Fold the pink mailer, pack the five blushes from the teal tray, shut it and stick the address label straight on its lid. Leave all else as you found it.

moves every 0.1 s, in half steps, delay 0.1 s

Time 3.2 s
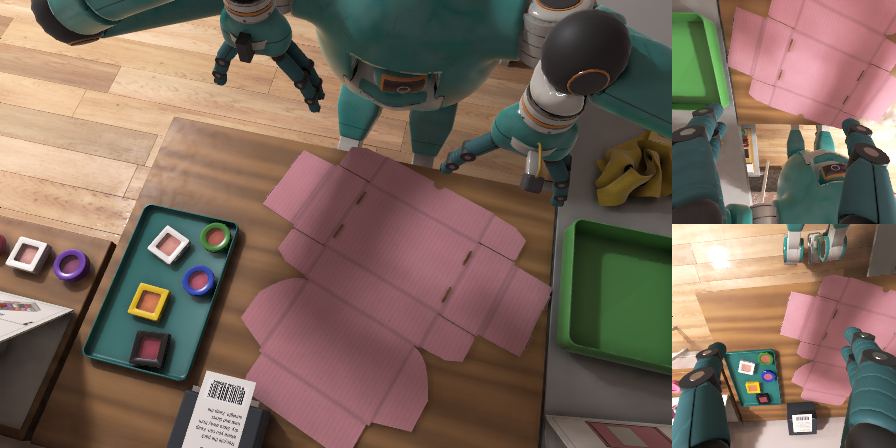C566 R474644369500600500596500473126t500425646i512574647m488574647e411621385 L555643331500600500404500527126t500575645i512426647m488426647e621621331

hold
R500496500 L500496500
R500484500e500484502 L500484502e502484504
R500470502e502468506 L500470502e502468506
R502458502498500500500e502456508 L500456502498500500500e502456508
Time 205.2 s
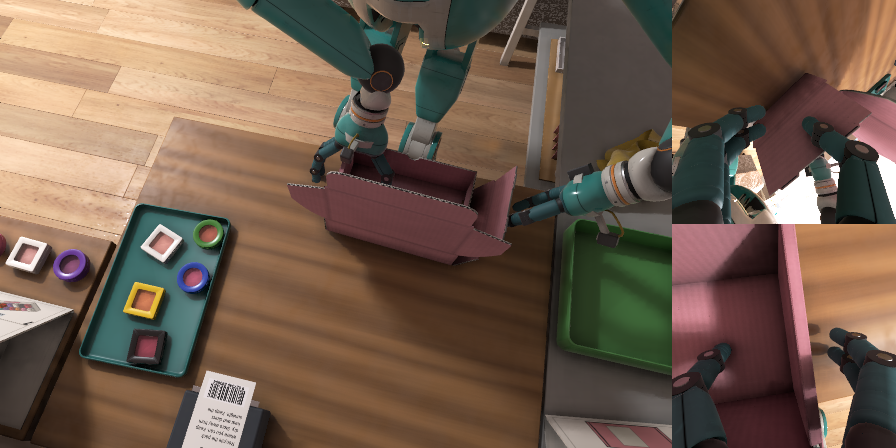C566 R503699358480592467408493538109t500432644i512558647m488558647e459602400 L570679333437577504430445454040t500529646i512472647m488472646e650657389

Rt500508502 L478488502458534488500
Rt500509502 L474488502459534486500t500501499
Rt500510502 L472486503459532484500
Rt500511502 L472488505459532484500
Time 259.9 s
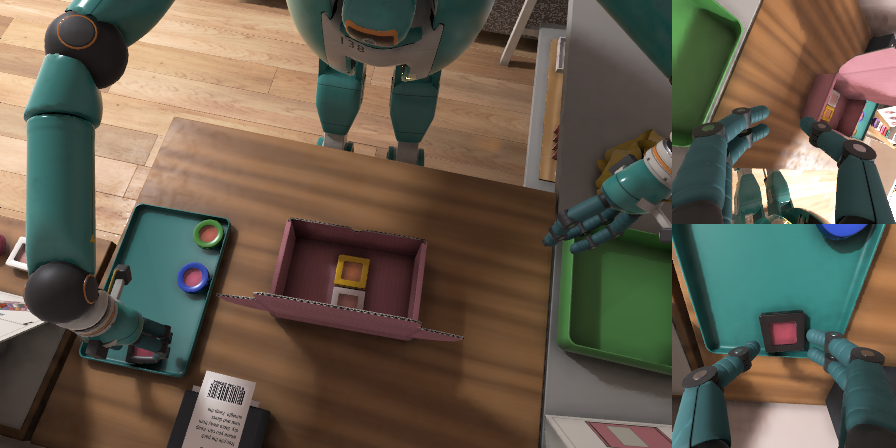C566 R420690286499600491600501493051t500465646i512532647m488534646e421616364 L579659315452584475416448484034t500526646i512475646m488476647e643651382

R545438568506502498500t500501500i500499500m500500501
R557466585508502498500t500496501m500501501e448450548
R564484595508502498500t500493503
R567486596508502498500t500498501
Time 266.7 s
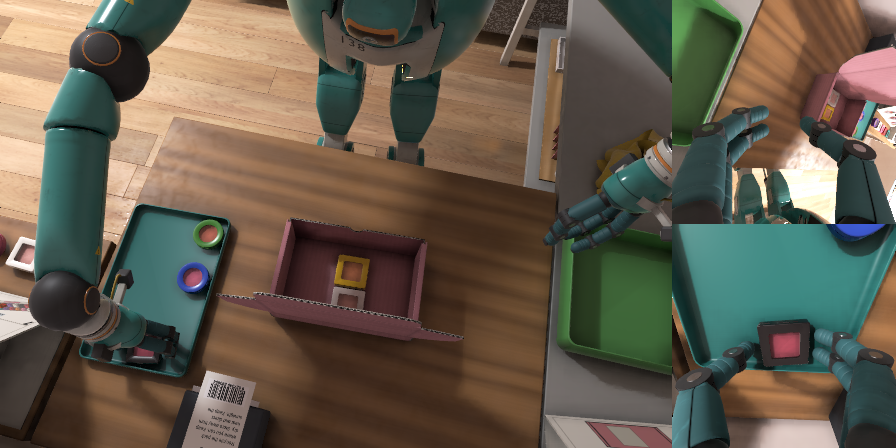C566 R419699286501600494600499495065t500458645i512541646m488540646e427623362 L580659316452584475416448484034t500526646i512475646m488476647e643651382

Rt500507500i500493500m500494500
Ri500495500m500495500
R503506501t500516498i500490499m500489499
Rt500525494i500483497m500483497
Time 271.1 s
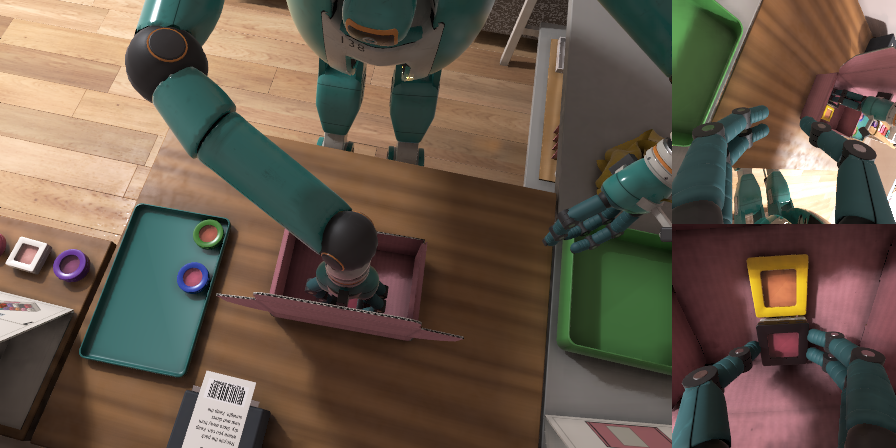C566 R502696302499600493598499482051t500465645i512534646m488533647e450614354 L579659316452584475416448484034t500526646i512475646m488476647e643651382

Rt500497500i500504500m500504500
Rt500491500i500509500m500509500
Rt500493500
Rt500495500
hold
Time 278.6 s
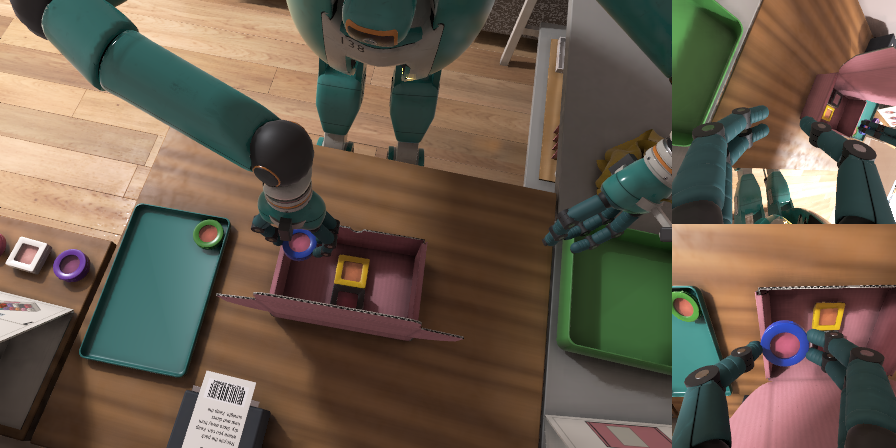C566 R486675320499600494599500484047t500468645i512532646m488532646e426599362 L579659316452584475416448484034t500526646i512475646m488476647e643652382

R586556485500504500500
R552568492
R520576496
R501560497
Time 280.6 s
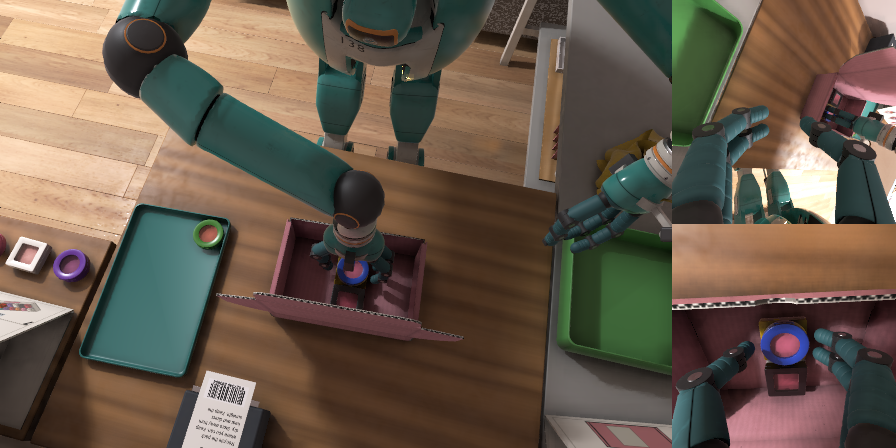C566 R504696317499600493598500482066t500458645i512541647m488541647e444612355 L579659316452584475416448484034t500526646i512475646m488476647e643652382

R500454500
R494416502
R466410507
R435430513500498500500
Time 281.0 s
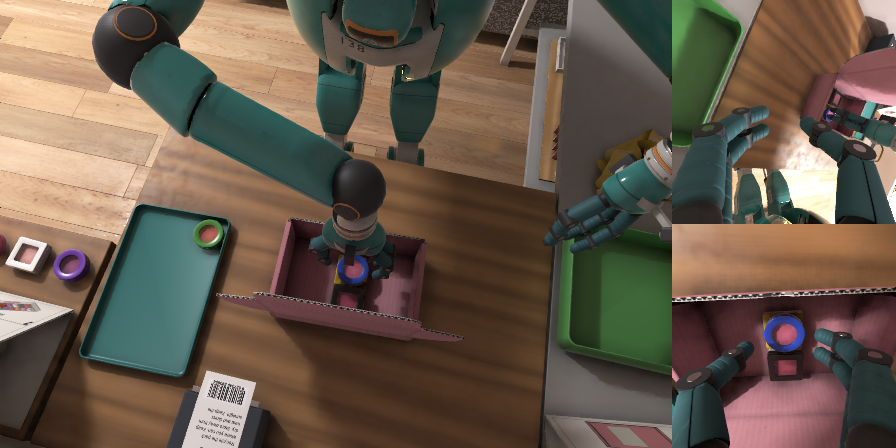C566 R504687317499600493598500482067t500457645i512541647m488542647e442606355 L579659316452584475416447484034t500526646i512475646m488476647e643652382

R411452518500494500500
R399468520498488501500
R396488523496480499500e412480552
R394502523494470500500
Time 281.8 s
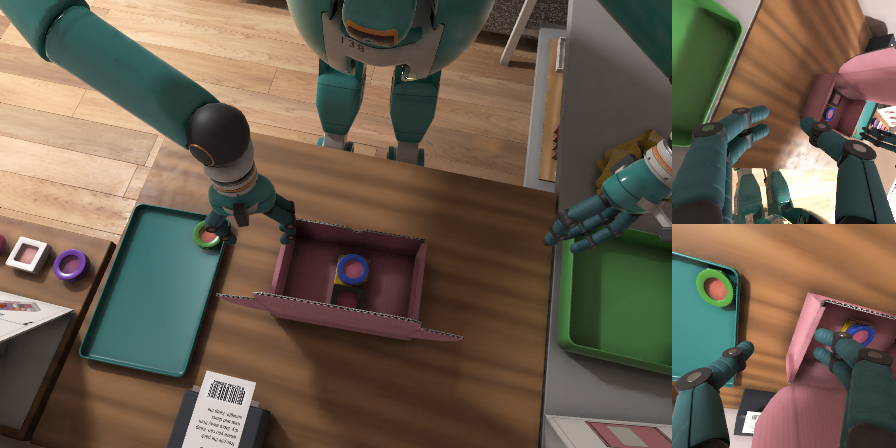C566 R464678326504599486599498515067t500457645i512541647m488542647e406598378 L579659316452584475416447484034t500526646i512475646m488476647e643652382

R397532527487448498500e438500589
R405528524487450498500
R440518515493468498500
R478504505498488501500
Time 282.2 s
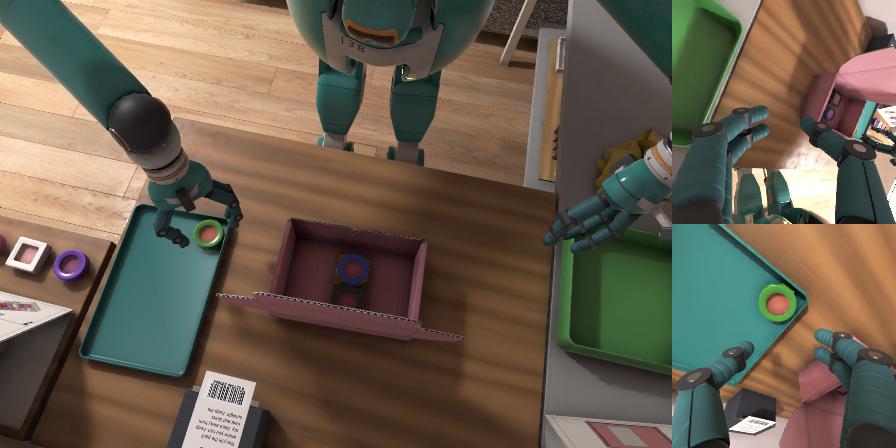C566 R443684331513597480586499551067t500457645i512541647m488542647e392599396 L579659316452584475416447484034t500526646i512475646m488476647e643652382

hold
hold
hold
hold
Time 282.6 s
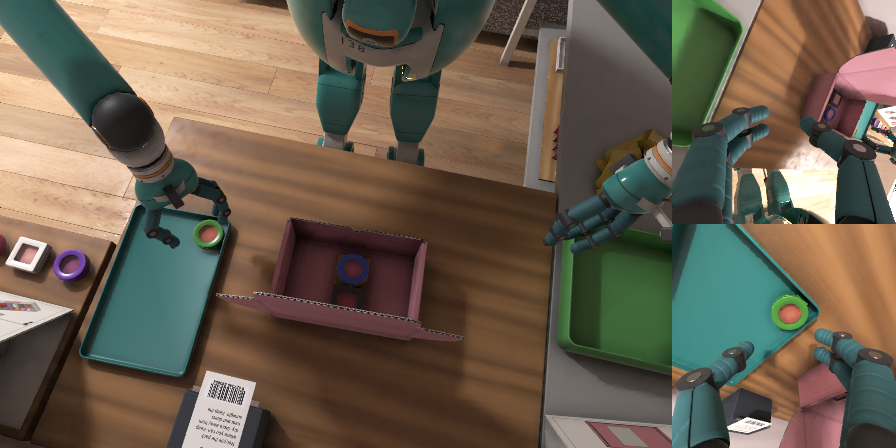C566 R440685332513597480583500556067t500457645i512541647m488542647e391599399 L580659316452584475416447484034t500526646i512475646m488476647e643652382

R499524498
R501544496
R501544497
R499532498
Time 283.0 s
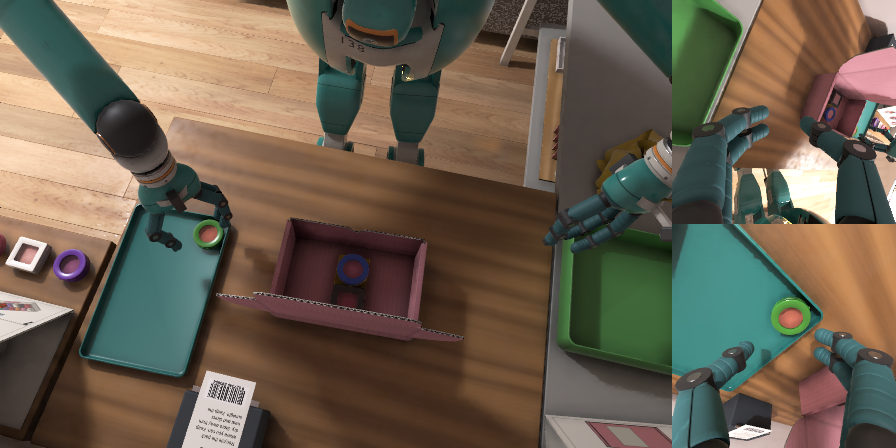C566 R440690332513597480583500556067t500457645i512541647m488542647e391601397 L580659316452584475416448484034t500526646i512475646m488476647e643652382

R500526500
R500522500
R500512500
hold
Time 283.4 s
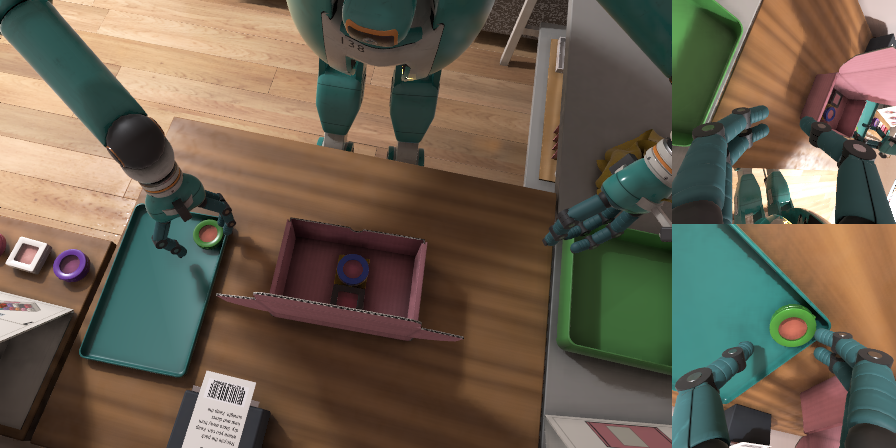C566 R440696331513597480583500556067t500457645i512541647m488542647e392604395 L579659316452584475416448484034t500526646i512475646m488476647e643652382

hold
R496502501487500492500
R492502501478500484500
R484500497481500487500
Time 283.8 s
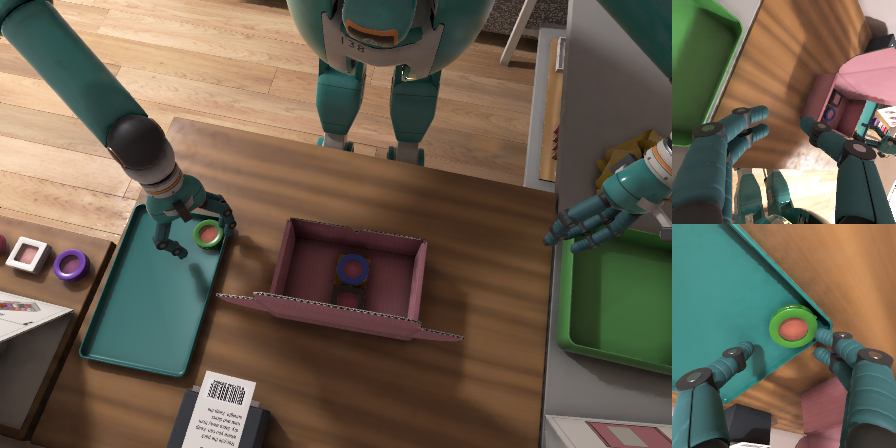C566 R440696331516596477583500556067t500457645i512542647m488542647e391605397 L580659316452584475416448484034t500526646i512475646m488476647e643652382

R480500490
R478502484
R481502485
R487500492
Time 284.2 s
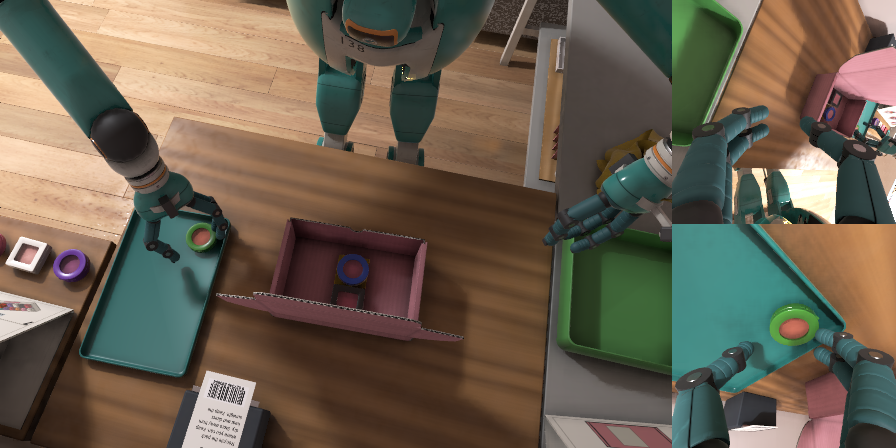C566 R436696329521593469583500556067t500457645i512542647m488542647e388605402 L580659316452584475416448484034t500526646i512475646m488476647e643652382

hold
hold
hold
R492500494
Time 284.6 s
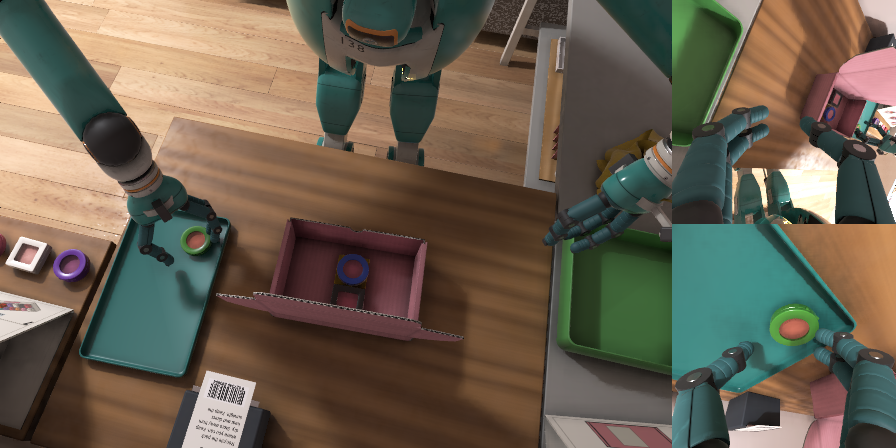C566 R435696328521593469583500556067t500457645i512542647m488542647e388605402 L579659316452584475416448484034t500526646i512475646m488476647e643652382

R487502492503500501500
R490502503513504508500e509492482
R497504516524506517500
R500506515532506521500
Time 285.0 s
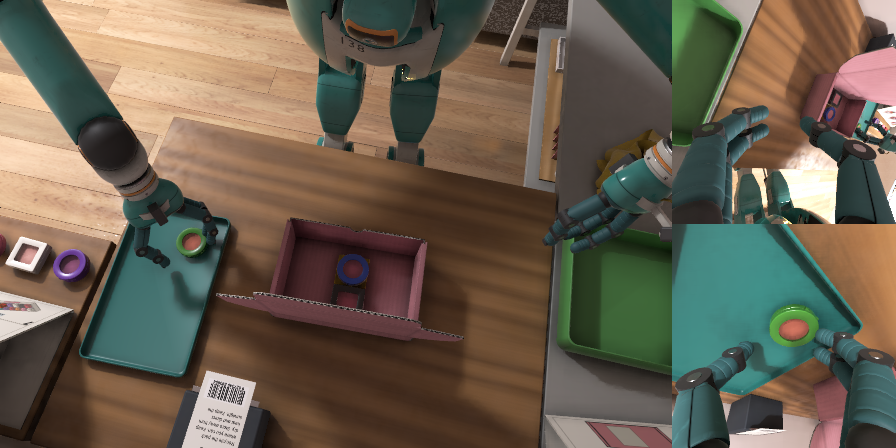C566 R433696328519594473584499555067t500457645i512542647m488542647e389605400 L579659316452584475416448484034t500526646i512475646m488476647e643652382

R503508510534504521500
R503510503529502518500
R502514499521500514500
R502510499513500508500
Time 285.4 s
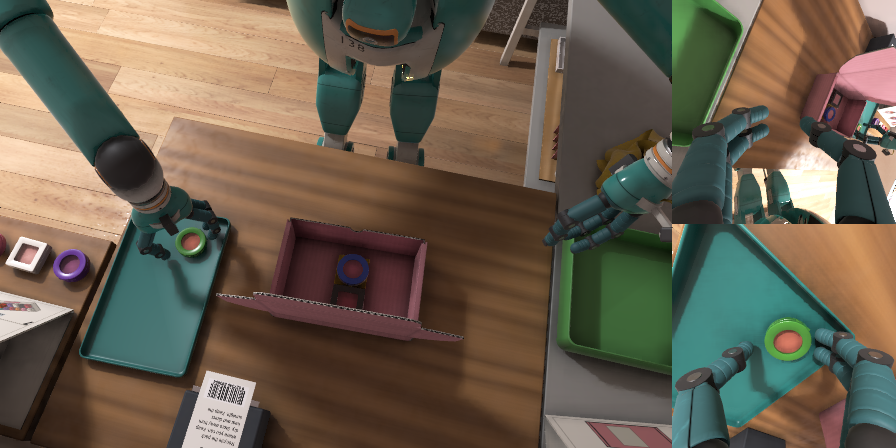C566 R433698331504600494585500552067t500457645i512542647m488542647e395605390 L579659316452584475416448484034t500526646i512475646m488476647e643651382

hold
R500502500
hold
hold
hold
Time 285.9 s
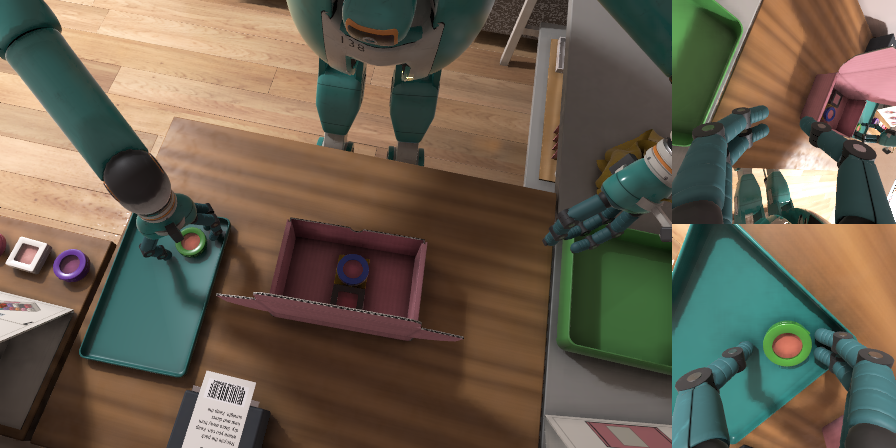C566 R433699331500600500585500552067t500457645i512542647m488542647e397606386 L579659316452584475416448484034t500526646i512475646m488476647e643651382

Rt500509500i500492500m500492500
Rt500512500i500488500m500488500
Rt500511500i500488500m500489500
Rt500509498i500493499m500493499
Rt500517495i500488497m500488497
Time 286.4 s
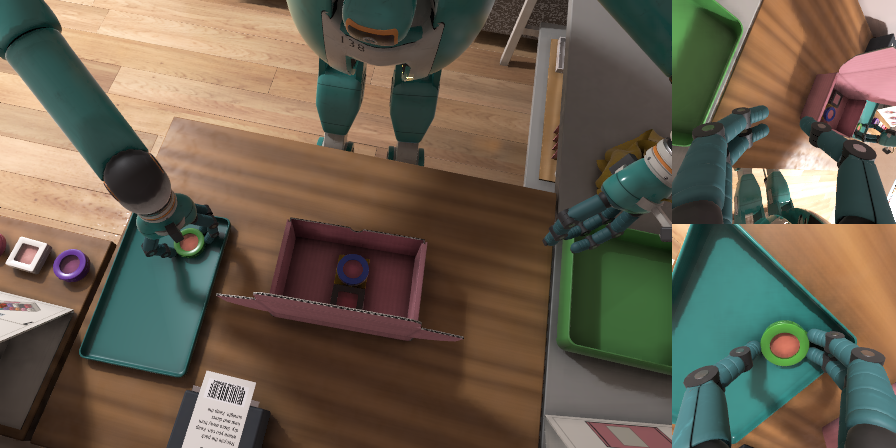C566 R433699331500600500585500552048t500467645i512533646m488532647e397606386 L580659316452584475416448484034t500526646i512475646m488476647e643651382

Rt500523493i500483496m500483496
Rt500521494m500484496
Rm500483496
Rt500519495m500484497
Ri500484497m500485497
Rt500518495i500485497
R500474500t500517496m500486497
R501424502
R514390498498504501500i500486497
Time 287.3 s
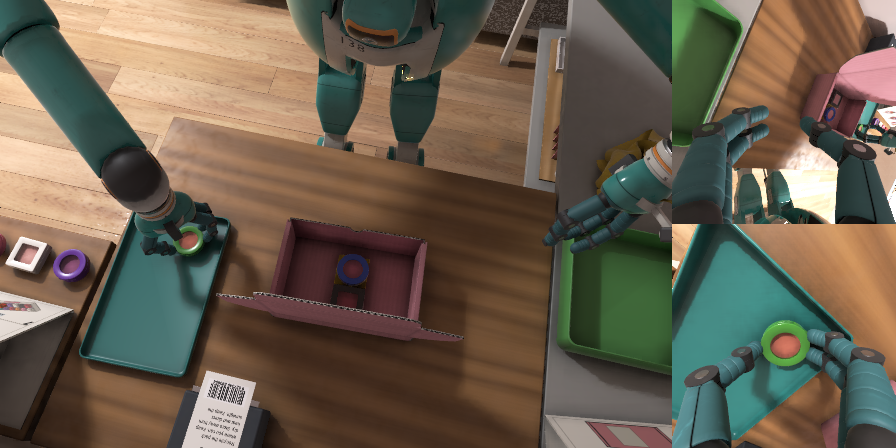C566 R433695331500600500585500552046t500468645i512532646m488531646e397605387 L579659316452584475416448484034t500526646i512475646m488476647e643652382

R536390493500514500500e507448502
R563418480500526500500e527460472
R592456466497538499500
R612482458496548499500t500517496m500487498
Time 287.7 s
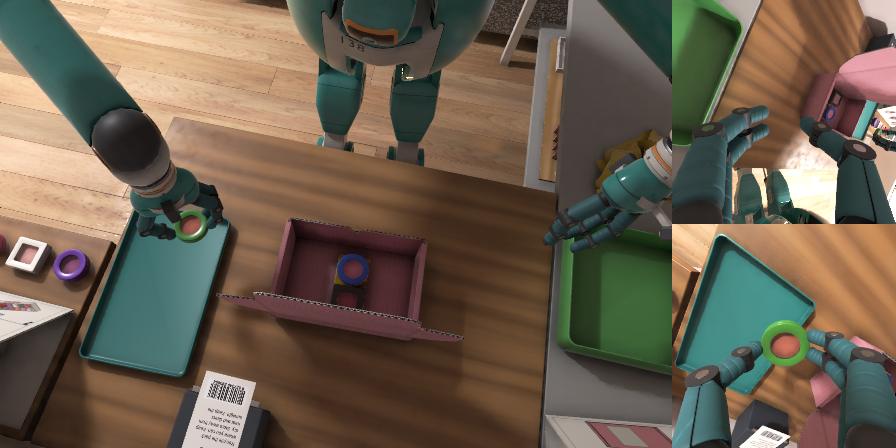C566 R443675328500600498592501540046t500468645i512532646m488531646e398595387 L579659316452584475416448484034t500526646i512475646m488476647e643652382

R617494458497550499500t500516496i500487498
R616494456496550499500m500487497
R616498456496548499500
R616506454495540497500
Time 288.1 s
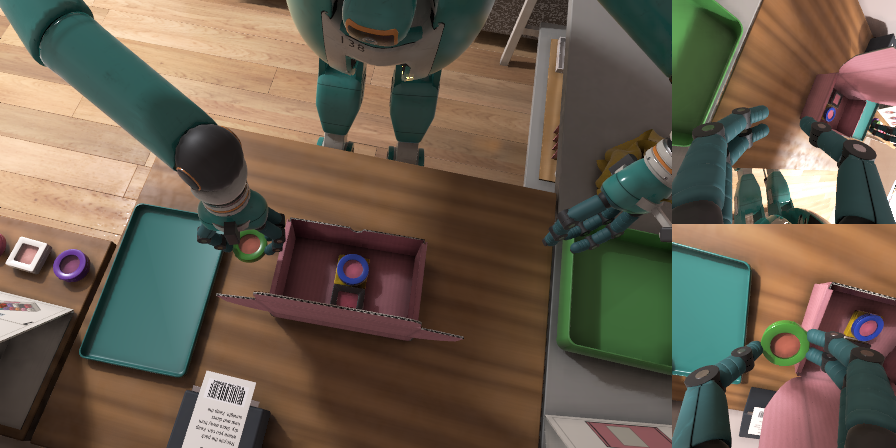C566 R467673318499600495600501504046t500468645i512532646m488531647e412595372 L579659316452584475416448484034t500526646i512475646m488476647e643651382

R612514451497530497500e599512441
R609526448497520499500t500515496m500488497
R607534447497512499500
R587552455499506498500
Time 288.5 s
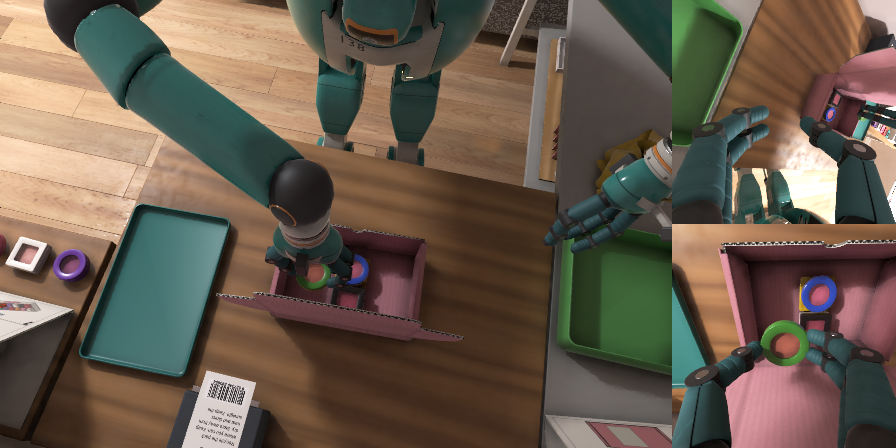C566 R491677307499600493599500484046t500468645i512532647m488531646e434598359 L579659316452584475416448484034t500526646i512475646m488476647e643651382

R554570472
R523572486
R504552494498500501500
R497530499
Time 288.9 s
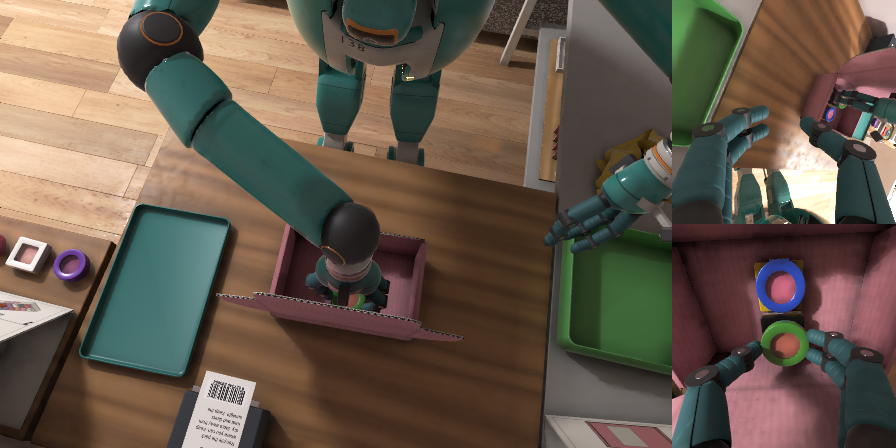C566 R502691302499600494598500482046t500468645i512532647m488531646e449609354 L579659316452584475416448484034t500526646i512475646m488476647e643651382

hold
hold
hold
Rt500508499i500494499m500494499 Lt500494500i500504500m500505500
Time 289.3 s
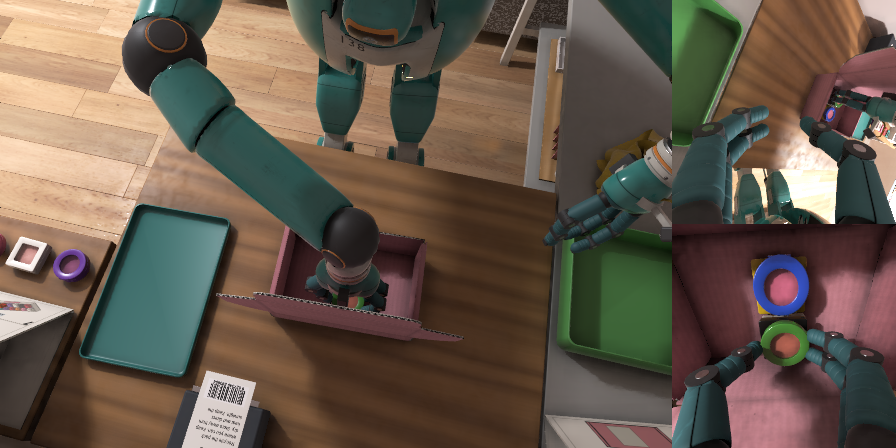C566 R502693302499600493598500482046t500468645i512532647m488531646e450611354 L579659316452584475416448484034t500526646i512475646m488476647e643651382

Rt500499500i500499500m500499500
Rt500499500i500501500m500501500 Lt500494500i500504500m500505500
Rt500498500i500503500m500503500 Lt500494500i500504500m500505500
Rt500497500i500504500m500504500 Lt500494500i500504500m500505500
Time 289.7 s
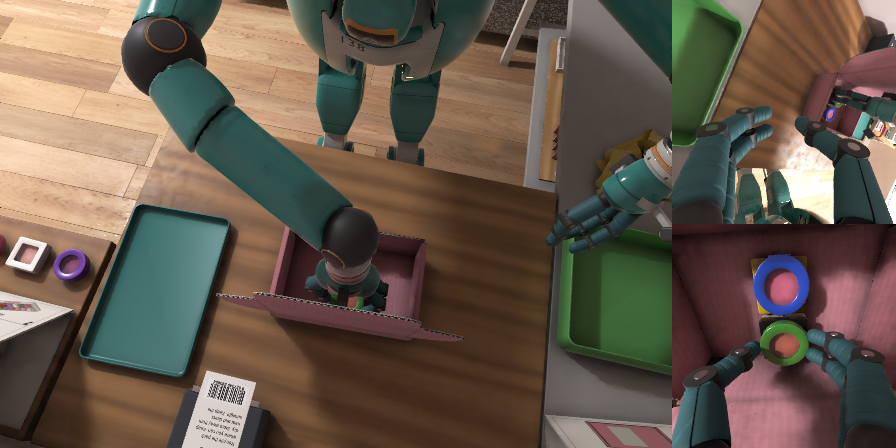C566 R502693302499600493598500482050t500466645i512533647m488533647e450611354 L579659316452584475416448484023t500520646i512479646m488480647e643651382

Rt500493500i500507500m500507500 Lt500494500i500504500m500505500
Ri500505500 Lt500494500i500504500m500505500
Li500504500m500505500
Li500504500m500505500
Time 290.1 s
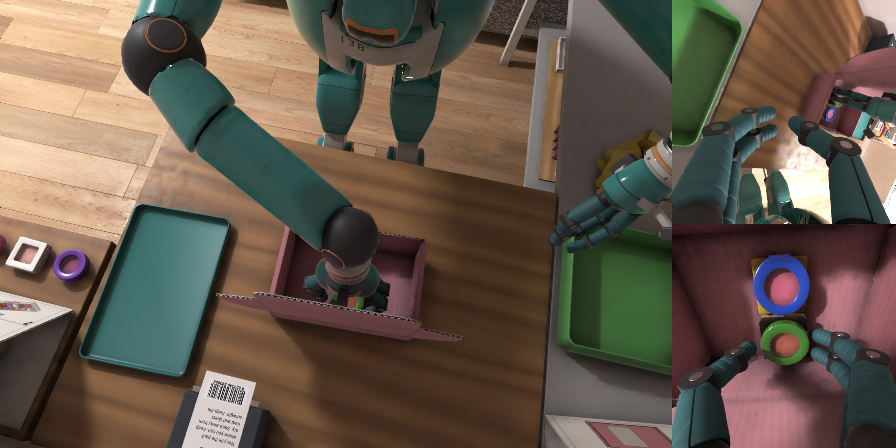C566 R502693302499600493598500482062t500460645i512539647m488539647e450611354 L579659316452584475416448484011t500513646i512484646m488486647e643651382

Li500504500
Li500504500
Lt500497499i500501500m500502499
R499474503 L484504497503506495500t500499500i500503500m500501500
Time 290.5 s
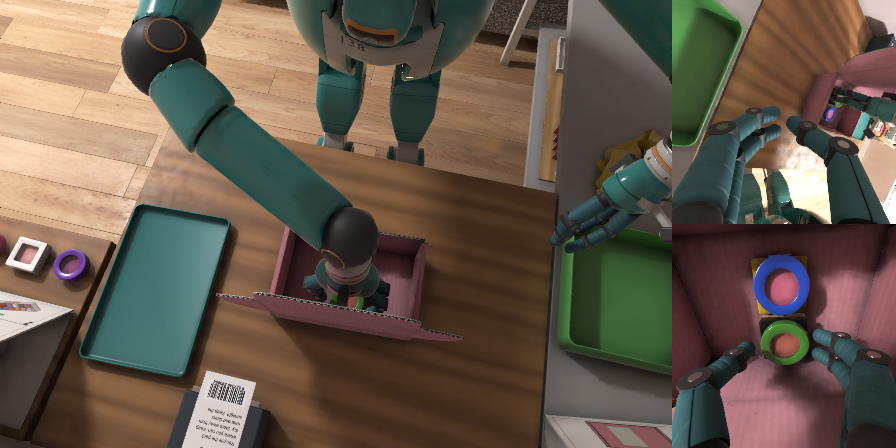C566 R502693302499600493598500482064t500459645i512540647m488540647e450611354 L579659316452584475416448484005t500511646i512488646m488490647e643651382

R496424508499496498500 L455510489506516486500i500502500
R474396519495484491500 L434512483508522479500t500501500
R441404534489466480500 L426514484509526476500e455466418
R418420545485452473500 L424516487509526476500m500499500e451462419
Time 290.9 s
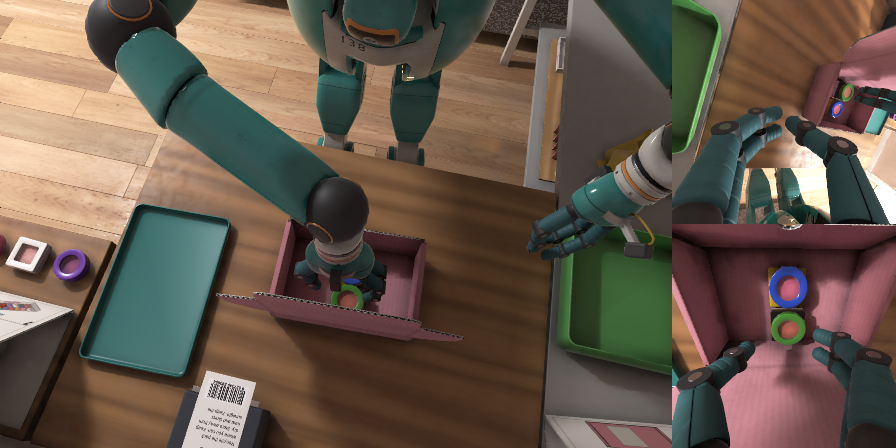C566 R498677305504599490599495490064t500459645i512540647m488540647e443603355 L570662313459590485410458492003t500510646i512490646m488491647e638648373

R407426551482446470500 L426514486510526478500e446458423
R409432544479444469500 L428516485508524479500e441454429
R417434531477444467500 L427516483508524479500e437450434
R430442512473448467500 L431520487507520481500e437456442
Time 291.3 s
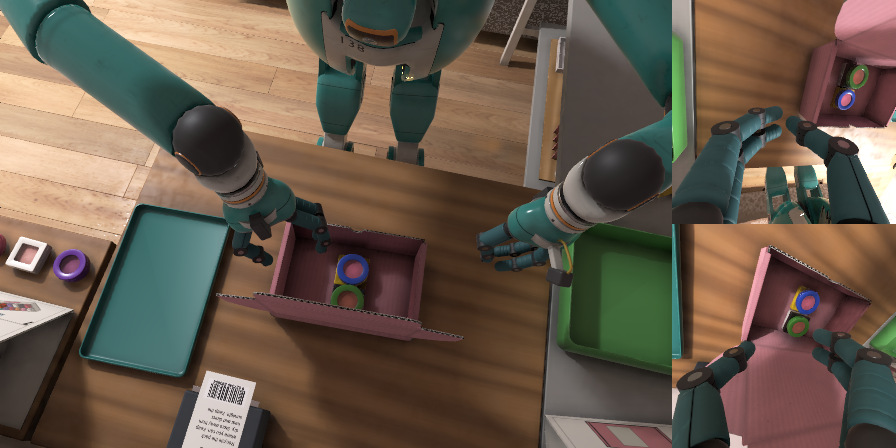C566 R480662314531594483592475531064t500459645i512540647m488540647e411597372 L554665311474597497404474508003t500511645i512490646m488490647e627639356

R444448489466452465500 L438520489505514488500e442474458
R457456472459454465500 L445522492502510493500
R466456459457456465500 L450522495501506496500
R470462453457458465500 L451526499
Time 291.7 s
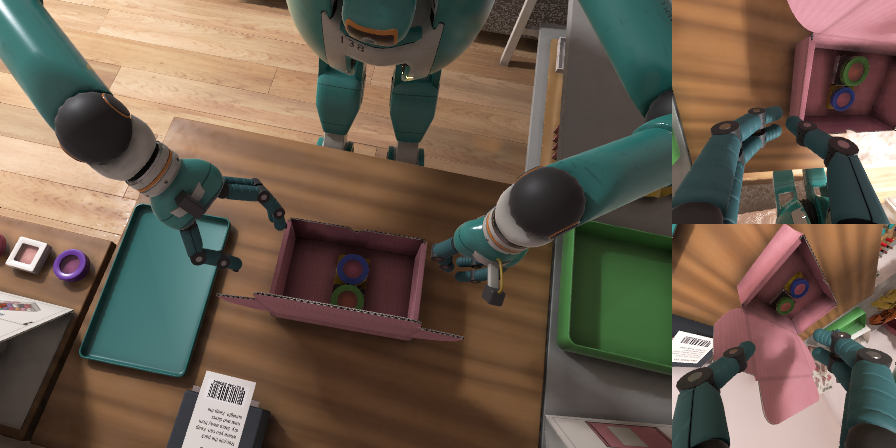C566 R470650311560577477566468568064t500459645i512540647m488540647e397602388 L541669309483598503403483517003t500511645i512490646m488490647e614633346

R473462450455460464500 L451526499
R475464447454460462500 L460524498
R478466446455460464500 L477524499
R499478452461466469500 L489524499
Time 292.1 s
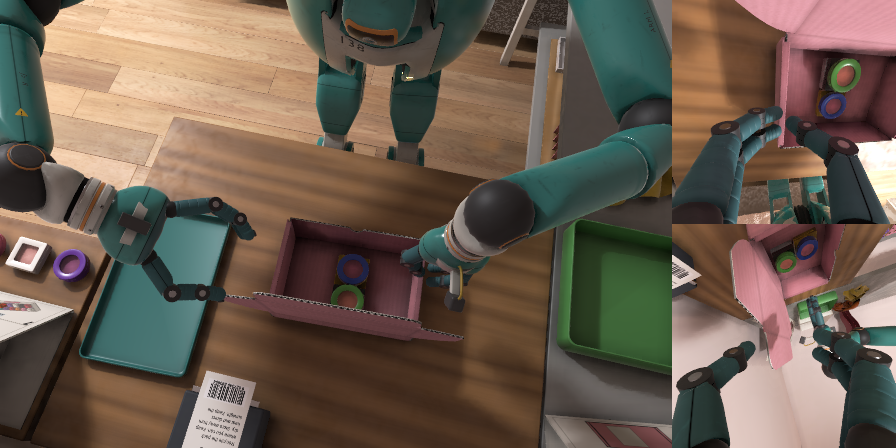C566 R465642300584550479535480592064t500459645i512540647m488540647e397615386 L532675308483599503403483517003t500511645i512490646m488490647e605636343

R532494462472478478500 L498524501
R553510475484488488500 L500522500
R562518482 L500522500
R549516490 L500516500
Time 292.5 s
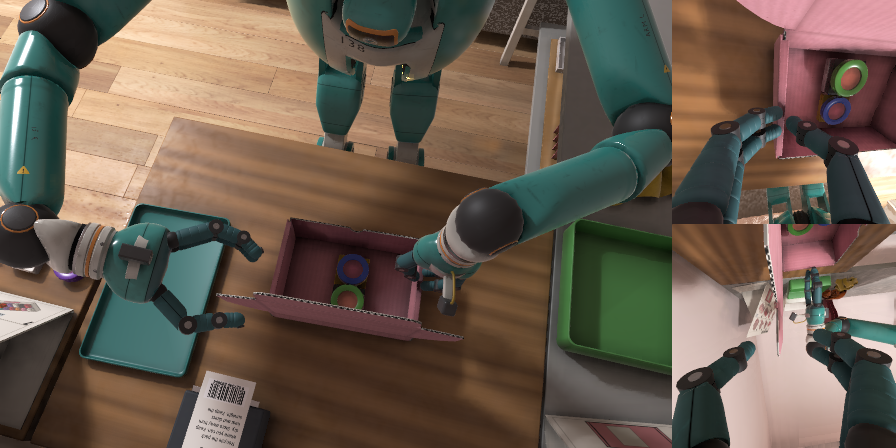C566 R472641293593534485518493598064t500459645i512540647m488540647e407624376 L531680308483599503403483517003t500511645i512490646m488490647e604638344

R524508496500500500500
R504504499 L501508502i500499501m500499501
hold
hold
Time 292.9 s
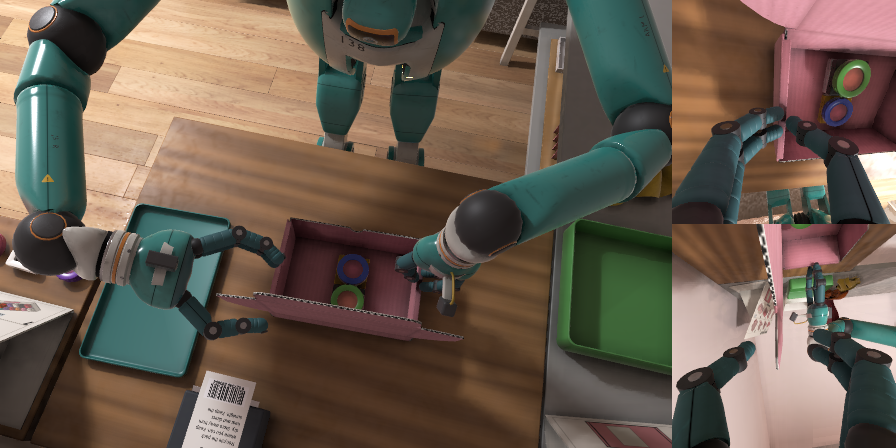C566 R477643293593534485518493598064t500459645i512540647m488540647e409626374 L531681308483599503403483517002t500511645i512492646m488492646e604639344

Li500498502m500498502
Li500497502m500497502
Rt500505500i500495500m500495500
Li500496502m500496502
Rt500505500i500495500m500495500
Rt500505500i500495500m500495500
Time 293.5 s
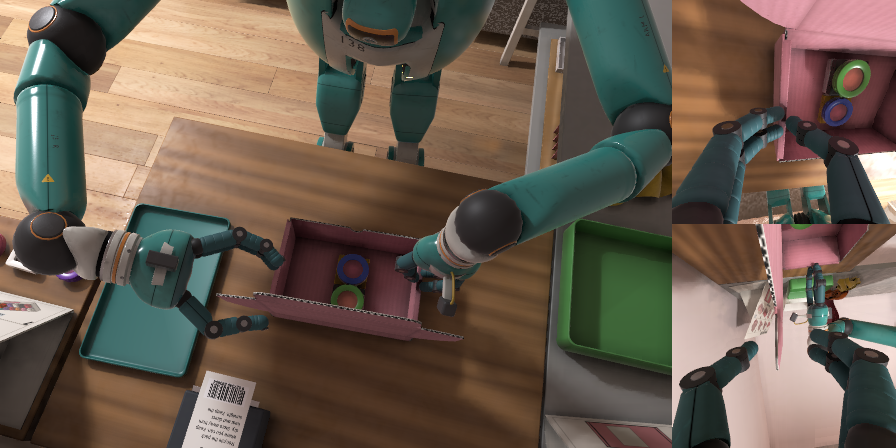C566 R477643293593534485518493598056t500463645i512536647m488536647e409626375 L531680308483599502403483517002t500511645i512492646m488492646e605639344

Rt500505500i500495500m500495500 Li500495502m500495502
Rt500505500i500495500m500495500
Rt500505500i500495500m500495500 Lm500495502
Rt500505500i500495500m500495500 Li500495502m500495502
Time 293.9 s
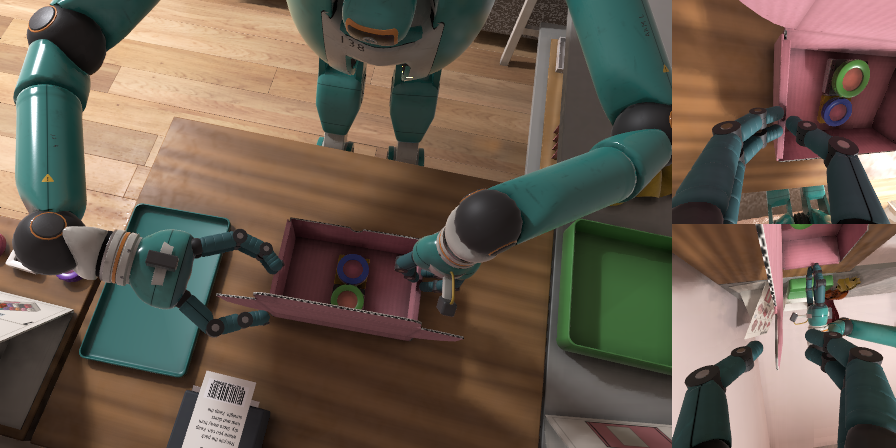C566 R477643293593534485518493598045t500468645i512531647m488531647e409626375 L531680308483599502403483517002t500511645i512491646m488492646e605639344

Rt500505500i500495500m500495500 Lm500495502
Rt500505500i500495500m500495500 Li500495502
Rt500505500i500495500m500495500 Lm500495502
Rt500505500i500495500m500495500 Li500495502
